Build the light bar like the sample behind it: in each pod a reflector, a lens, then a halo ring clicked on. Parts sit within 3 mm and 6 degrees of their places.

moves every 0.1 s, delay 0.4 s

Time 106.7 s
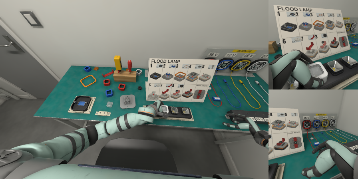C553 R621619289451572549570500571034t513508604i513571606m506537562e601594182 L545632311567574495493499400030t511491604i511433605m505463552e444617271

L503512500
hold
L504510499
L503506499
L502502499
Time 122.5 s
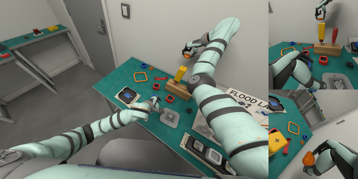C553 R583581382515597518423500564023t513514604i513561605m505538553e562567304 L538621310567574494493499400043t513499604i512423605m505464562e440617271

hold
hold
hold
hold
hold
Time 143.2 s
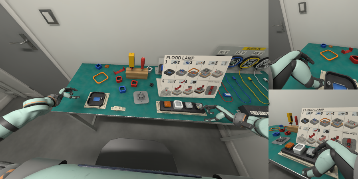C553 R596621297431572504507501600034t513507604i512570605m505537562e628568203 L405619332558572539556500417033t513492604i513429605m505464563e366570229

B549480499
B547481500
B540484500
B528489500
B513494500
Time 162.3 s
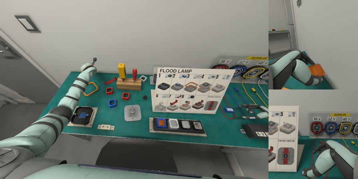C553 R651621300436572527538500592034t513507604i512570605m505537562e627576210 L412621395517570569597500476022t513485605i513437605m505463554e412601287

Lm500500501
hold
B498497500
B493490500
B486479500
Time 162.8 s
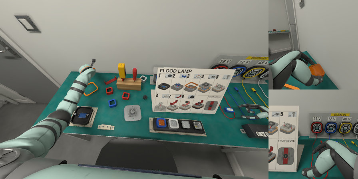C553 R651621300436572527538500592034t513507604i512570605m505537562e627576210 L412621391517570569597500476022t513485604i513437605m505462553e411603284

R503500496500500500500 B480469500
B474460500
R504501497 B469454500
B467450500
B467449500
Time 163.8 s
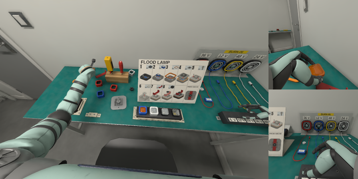C553 R651621300436572527538500592034t513507604i512570605m505537562e630576209 L412620391517570569597500476023t513485604i513437605m505462554e413603282

B494490500
hold
hold
hold
hold
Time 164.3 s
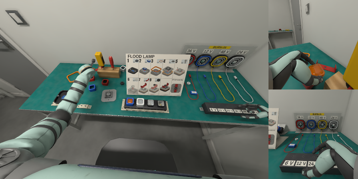C553 R650621301436572527538500592034t513507604i512570605m505537562e626576212 L411620392517570569597500476023t513485604i513437605m505462554e409603285

hold
hold
hold
hold
hold
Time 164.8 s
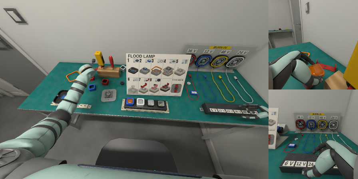C553 R651620300436572527538500592034t513507604i512570605m505537562e628576210 L412621391517570569597500476023t513485604i513437605m505462554e412603283

L509499491500504500500
L521499482500508500500
L530499475500512500500i500507499m500500501
L535500471500514500500t501492499i500508499e493512477
L538501469500515499500t501490499i501510499m500500499e493510477
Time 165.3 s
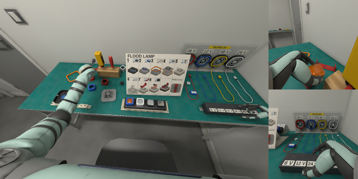C553 R651621300436572527538500592034t513507604i512570605m505537562e627576210 L412621391517570569597500476023t513485604i513437605m505462554e411603284

L539501469500516499500t501489498i501511498e494509478
L539501469500516500500t501487498i502512498e495508480
L539501469500516500500t501486497i502514497e495507482
L539501469500516499500e496505484
L539501470500516499500e496504486
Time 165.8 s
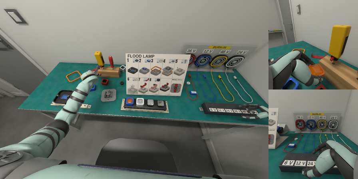C553 R651621300436572527538500592034t513507604i512570605m505537562e627576211 L429621378531570564590500456023t513485604i512437605m505462554e409609273

L539500471500516500500e498503490
L540500472500516500500e499503492
L541501473500516499500e501502495
L541501474499516499500e503502498
L542500475499516500500e505502502
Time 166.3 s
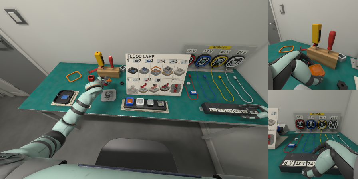C553 R651621301436572527538500592034t513507604i512570605m505537562e627576211 L452622361549570552573500431022t513484604i513437605m505462553e406613263

L543500477500516500500e507502505
L544500478500516499500e509501507
L545500479500515499500e511501510
L545500481500515500500
L545500481500516500500
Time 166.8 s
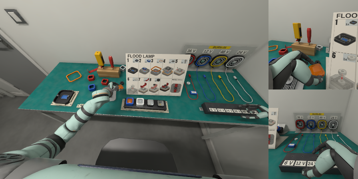C553 R651621301436572527538500592034t513507604i512570605m505537562e627576211 L475623346561571535550500413022t513484604i513437605m505462553e408615261

L545499481500516499500
L546499481500516499500e518498517
L545500482500515500500e519496519
L543500483500515500500
L534499486499512500500
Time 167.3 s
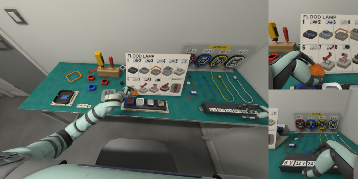C553 R651621301436572527538500592034t513507604i512570605m505537562e627576211 L501624334569571517523500403022t513484604i513437605m505462553e415616266

L523499490499508499500
L511499495500504499500t501489498i500511498
L503498498t501493499i500507499
Lt501494499i500506499
Lm500500501
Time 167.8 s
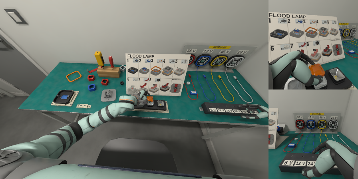C553 R651621301436572527538500592034t513507604i512570605m505537562e627576211 L524625324571571497496500400022t513484604i513437605m505462553e426615274

hold
Lt500494499
L504500499
L513502498501501501500
L522503497
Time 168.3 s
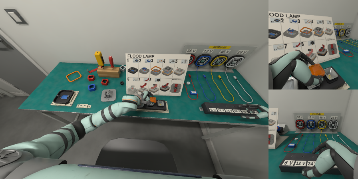C553 R651621301436572527538500592034t513507604i512570605m505537562e627576211 L528625323571570495493500400023t514485604i512437605m505462553e428614275

L528505497502501501500e525500504
L525506497502500501500t500493499e523499504
L517507498501500501500t500491499i501508499e517500501
L510507498t499493499i501507499e510500499
L503508498i501506499
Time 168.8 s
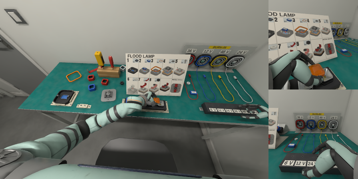C553 R651621301436572527538500592034t513507604i512570605m505537562e627576211 L533626323571571495492501400023t514485604i512437605m505462554e433615275

L499508499
L498506499t500494500
L499504500
hold
Lt500493499i500507499
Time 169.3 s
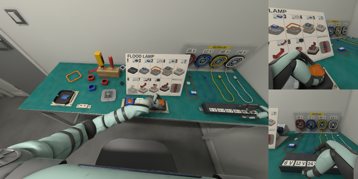C553 R650621301436572527538500592034t513507604i512570605m505537562e627576210 L542632322570572495491502400023t513485604i513437605m505462554e440615276

Lt500491499i501508499
Lt500490498i501510498
L499499499t500495499i501505499
L499498499t500501500i499500500
Li500499500
L499497499t500502500i500498500
Lt500502500i500498500
L499497499t500503500i500497500
L495492500t499506500i500495500m500501503
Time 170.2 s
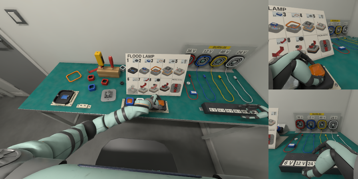C553 R650621301436572527538500592034t513507604i512570605m505537562e627576211 L542633322569572495491502400024t514486605i513436605m505462554e440615275

L487483501t499505500i500495500m500501505
L478478502t499504500i500496500m500501506
L471477503500499500500t499507500i500492500m500500505
L463482507500497501500e473497502
L455491511500495501500i500495500m500500502e467496499
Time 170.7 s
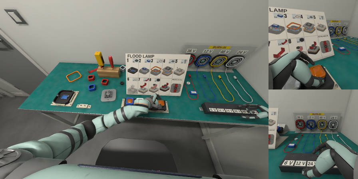C553 R650621301436572527538500592034t513507604i512570605m505537562e627576211 L541631322569572495491502400031t514490605i513431605m505463555e440615275

L450497512500494501500e463496494
L449499513500493501500m500500501e463495491
L448499513499493501500e463493491
L449499513499494501500e464491491
L449500513500494501500e465489490
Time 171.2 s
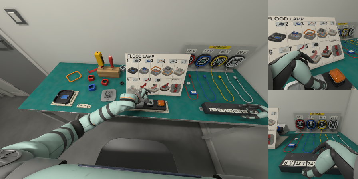C553 R650621301436572527538500592034t513507604i512570605m505537562e627576210 L521623327569573499497502400042t512498605i513423605m505463562e426614276

L449499513500494501500e466486489
L449499513499494501500e467484489
L449500513499494501500e468482489
L449500514500495501500e468480489
L449500514500495500500e470477489
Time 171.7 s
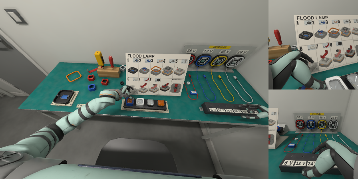C553 R651621300436572527538500592034t513507604i512570605m505537562e627576211 L493623335567574507509501400043t512499605i513423605m505463562e405609270

L449501513500496500500e472476489
L449500513500497501500
L448501514500497501500
L448501514
L449501513500498500500
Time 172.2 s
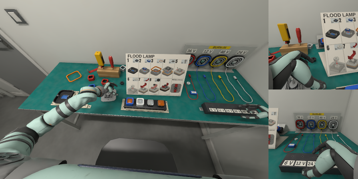C553 R651621301436572527538500592034t513507604i512570605m505537562e627576211 L465624343566574513519500402043t512499605i513423605m505463562e387598264

L449501513
L449501513500498500500
L449502513
L450501514500499501500
L449500514500498501500
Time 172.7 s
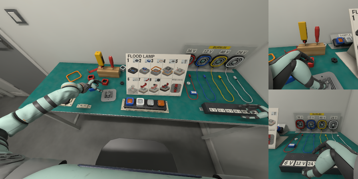C553 R651621301436572527538500592034t513507604i512570605m505537562e627576211 L437625351565575515522500403043t512499605i513423605m505463562e375582260

L455500512500498501500
L466501508
L479500504
L492499501
L499499499500499500500
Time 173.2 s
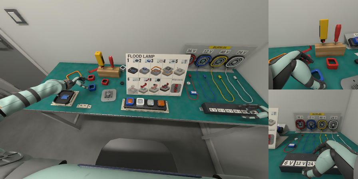C553 R651621301436572527538500592034t513507604i512570605m505537562e627576211 L409626359563575517526500403043t512499605i513423605m505463562e370567263

hold
hold
L504507501
L509515503
L512519503
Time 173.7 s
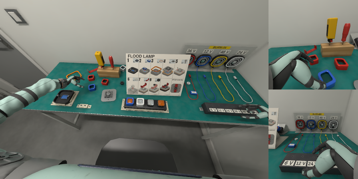C553 R651621301436572527538500592034t513507604i512570605m505537562e627576211 L402626361563576517526500404043t512499605i513423605m505463562e370570262

L513520503
L512518502
L510515502
L508512502
L506509501t500498500i500503500
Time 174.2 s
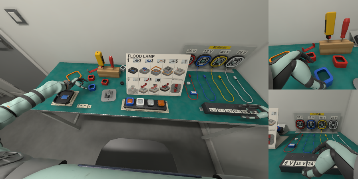C553 R651621301436572527538500592034t513507604i512570605m505537562e628576211 L406634362563576517526500404043t512499605i513423605m505463562e373574264

L503505500t500493500i500509500
L501502499t500489500i500513500
Lt500490500i500511500
L500499499t500499500i500501500
Lt501492500i501510499m500500499
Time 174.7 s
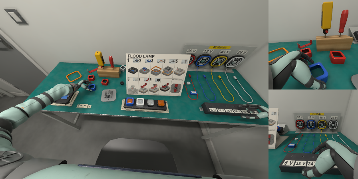C553 R651621300436572527538500592034t513507604i512570605m505537562e627576211 L411641364563576517526500404041t512498605i513424605m505463562e376580267

Lt501480497i502522496m500500497
L500496499t502471494i503530492
L500485499t502471494m500500497
L500473499t502469493i504531491m500500497
L501466499
L505462497500501500500m500500497
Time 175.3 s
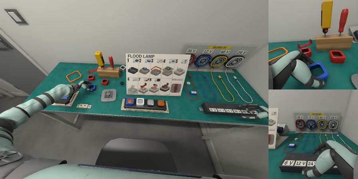C553 R651621301436572527538500592034t513507604i512570605m505537562e627576211 L411642364563576517526500404031t513492605i513433605m505463561e377581267

L514466494500503500500
L524472491500504500500
L535478488500506499500t501469492m500500498
L543483485500508499500
L546486484500508500500
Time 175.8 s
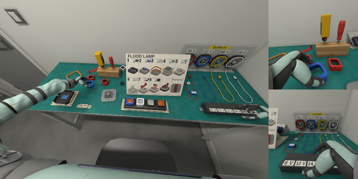C553 R651621300436572527538500592034t513507604i512570605m505537562e627576211 L412628363563576517526500403030t513491605i511433605m505463557e372569267

L547488484500507500500t501469493m500499498
L547490484500507499500
L546493483500506499500
L547495483500505499500
L547498483500504500500
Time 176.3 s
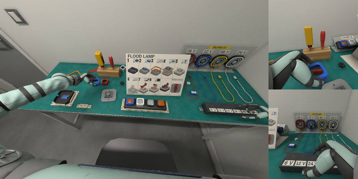C553 R651621301436572527538500592034t513507604i512570605m505537562e627576211 L432617356564576510515500401030t513491604i511433605m505463554e371565267

L547501483500504500500
L546503483500503499500
L546505483500503499500
L547505483500503500500
L547504483500503500500
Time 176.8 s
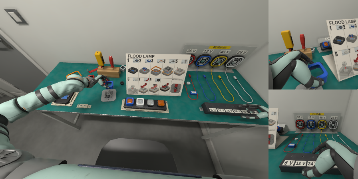C553 R651621301436572527538500592034t513507604i512570605m505537562e627576211 L458614347565576503505500400031t512491604i511433605m505462553e376575272

L546504483
L546504483500502500500e535523512
L546504483500503500500t500469493e536520512
L547504483500503500500e539519510
L547504483500502499500e541518507
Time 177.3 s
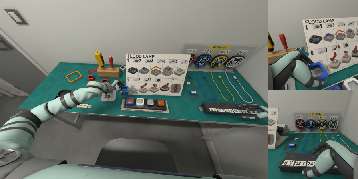C553 R651621301436572527538500592034t513507604i512570605m505537562e627576211 L484617338565576500499500400031t512491604i511433605m505462553e391592278

L546504483500502499500
L543504484500502500500
L534503487500502500500
L523501491
L511500495500501500500
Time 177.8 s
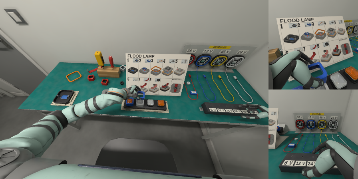C553 R651621300436572527538500592034t513507604i512570605m505537562e627576210 L511620329566575497495500400031t510491604i511433605m505462553e412603283

L502499498
hold
hold
L499498499t504469493
hold
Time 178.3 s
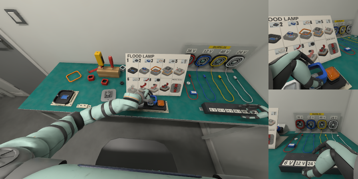C553 R650621301436572527538500592034t513507604i512570605m505537562e627576210 L527622323565576495492500400031t510491604i511433605m505462553e426608284

L506499498500500499500
L517499498500499498500e517501503
L526498497499499498500e525501503
L530499496499499498500e530501501
L526501497500499498500e526501500
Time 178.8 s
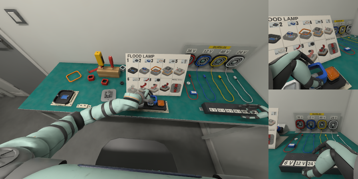C553 R651621300436572527538500592034t513507604i512570605m505537562e627576210 L527622323565576495492500400031t510491604i511433605m505462553e427608284

L516506498
L506510498500499499500
L500513498
L498513499
L499510500
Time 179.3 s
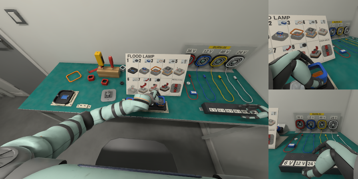C553 R651621301436572527538500592034t513507604i512570605m505537562e627576210 L540623322567574495493499400031t511491604i511433605m505462553e439609285

L499508500
L499506499
L499504499
hold
hold
